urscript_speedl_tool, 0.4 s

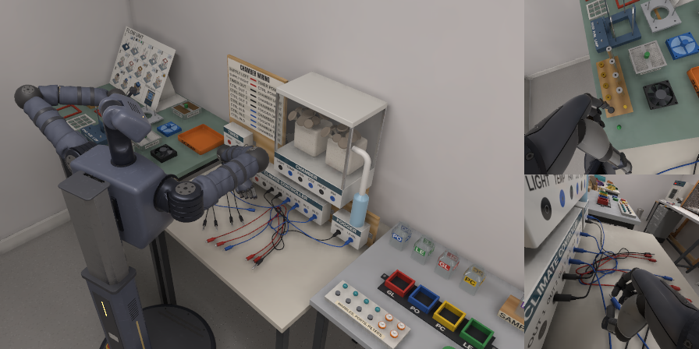R -28 1271 1507, 32 93 15, 40 1 -92, 8, tips 17 31 106, 18 64 108, 6 43 71, -10 40 63, -21 40 56. L -542 1076 1657, 51 85 -10, 75 -50 -44, 72, tips 15 12 123, 16 -106 124, 6 -44 74, -10 -40 66, -21 -39 60. Base. Camera 2133, 1 61 79, 100 -1 0

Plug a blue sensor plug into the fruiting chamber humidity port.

speedl(in_tool([-0.087, 0.008, -0.017, -0.41, 0.16, 0.95]), a=5) # right
rq_move(231) # right
set_thumb([0.000, 0.000, 0.002]) # right
set_index([0.000, 0.000, 0.000]) # right
set_middle([0.000, 0.000, 0.000]) # right
set_ring([0.000, -0.001, 0.003]) # right
set_little([-0.001, 0.000, 0.004]) # right
speedl(in_tool([0.000, 0.000, 0.000, 0.00, 0.00, 0.00]), a=5) # left
rq_move(65) # left
set_thumb([0.000, 0.000, 0.000]) # left
set_index([0.000, 0.000, 0.000]) # left
set_middle([0.000, 0.000, 0.000]) # left
set_ring([0.000, 0.000, 0.000]) # left
set_little([0.000, 0.000, 0.000]) # left
set_base([0.000, 0.000, 0.000])
